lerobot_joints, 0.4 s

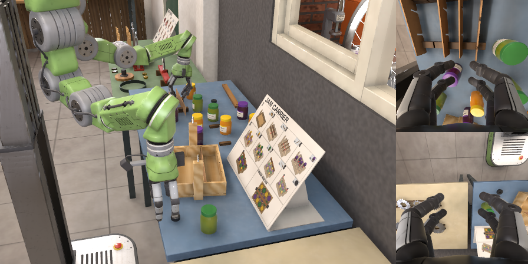R joints 60 -12 83 43 118 151 -33, 296 -569 240, 0 0 -100, 0 100 0, 66, tips 18 -41 147, 18 41 147, -18 41 147, -18 -41 147. L joints 20 11 45 43 125 137 -73, 508 366 115, -17 -1 -99, 99 -1 -17, 27, tips 18 21 146, 18 -21 146, -18 -22 146, -18 21 147. Torso joints 800. Base. Camera 209 -1306 841, 20 85 -48, 97 -23 -1
{"right_j1.pos": 60.2, "right_j2.pos": -12.4, "right_j3.pos": 83.3, "right_j4.pos": 43.2, "right_j5.pos": 117.5, "right_j6.pos": 151.1, "right_j7.pos": -32.9, "right_grip.pos": 52, "right_thumb_x.pos": 18.4, "right_thumb_y.pos": -41.2, "right_thumb_z.pos": 146.6, "right_index_x.pos": 18.4, "right_index_y.pos": 40.9, "right_index_z.pos": 146.9, "right_middle_x.pos": -18.4, "right_middle_y.pos": 40.9, "right_middle_z.pos": 146.9, "right_ring_x.pos": -18.4, "right_ring_y.pos": -40.8, "right_ring_z.pos": 146.9, "left_j1.pos": 20.1, "left_j2.pos": 10.9, "left_j3.pos": 44.7, "left_j4.pos": 42.7, "left_j5.pos": 125.4, "left_j6.pos": 136.9, "left_j7.pos": -73.2, "left_grip.pos": 21, "left_thumb_x.pos": 18.5, "left_thumb_y.pos": 21.4, "left_thumb_z.pos": 146.3, "left_index_x.pos": 18.4, "left_index_y.pos": -21.4, "left_index_z.pos": 146.4, "left_middle_x.pos": -18.4, "left_middle_y.pos": -21.6, "left_middle_z.pos": 146.4, "left_ring_x.pos": -18.4, "left_ring_y.pos": 21.3, "left_ring_z.pos": 146.7, "t1.pos": 800.2, "forward.pos": 0.0, "left.pos": 0.0, "turn_left.pos": 0.0}

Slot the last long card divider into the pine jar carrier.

{"right_j1.pos": 60.2, "right_j2.pos": -12.2, "right_j3.pos": 81.3, "right_j4.pos": 44.9, "right_j5.pos": 117.5, "right_j6.pos": 151.2, "right_j7.pos": -32.9, "right_grip.pos": 52, "right_thumb_x.pos": 18.4, "right_thumb_y.pos": -40.8, "right_thumb_z.pos": 147.1, "right_index_x.pos": 18.4, "right_index_y.pos": 41.1, "right_index_z.pos": 147.0, "right_middle_x.pos": -18.4, "right_middle_y.pos": 41.1, "right_middle_z.pos": 147.0, "right_ring_x.pos": -18.4, "right_ring_y.pos": -41.0, "right_ring_z.pos": 147.0, "left_j1.pos": 27.5, "left_j2.pos": 31.9, "left_j3.pos": 26.9, "left_j4.pos": 28.3, "left_j5.pos": 136.1, "left_j6.pos": 117.5, "left_j7.pos": -66.9, "left_grip.pos": 21, "left_thumb_x.pos": 18.5, "left_thumb_y.pos": 21.5, "left_thumb_z.pos": 145.8, "left_index_x.pos": 18.4, "left_index_y.pos": -20.8, "left_index_z.pos": 145.8, "left_middle_x.pos": -18.4, "left_middle_y.pos": -22.2, "left_middle_z.pos": 146.4, "left_ring_x.pos": -18.4, "left_ring_y.pos": 21.0, "left_ring_z.pos": 146.6, "t1.pos": 805.5, "forward.pos": -0.1, "left.pos": 0.0, "turn_left.pos": 0.0}
